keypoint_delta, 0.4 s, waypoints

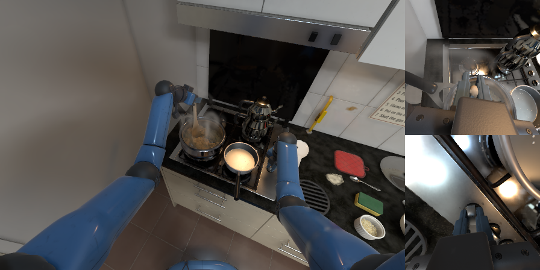R 359 824 473, 0 100 0, -57 0 82, 16. L -26 544 680, 50 64 58, 77 -2 -64, 14. Base. Head 0 50. Camera 911, 0 77 64, 100 0 0

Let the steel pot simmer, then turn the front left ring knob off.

R500500500490499515508499488 L484500457487500511508499493 B500500500 E501500
